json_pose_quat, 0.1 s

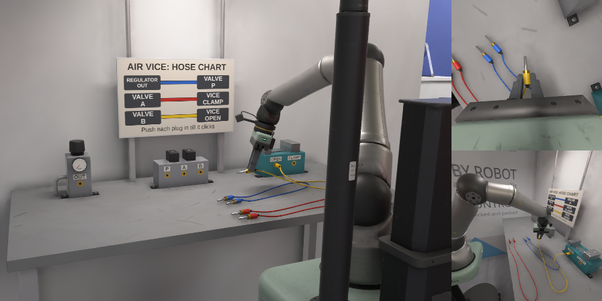R 595 -21 85, 8 28 -96, 94 -34 -3, 14. Base. Camera -667 639 438, 89 -40 -20, -41 -91 2
{"arm": {"position": [0.595, -0.021, 0.085], "rotation": [0.093, -0.812, -0.566, -0.111], "gripper": 0.014}, "base": [0.000, 0.000, 0.000]}

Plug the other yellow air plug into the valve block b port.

{"arm": {"position": [0.606, 0.010, 0.090], "rotation": [0.062, -0.885, -0.445, -0.122], "gripper": 0.000}}
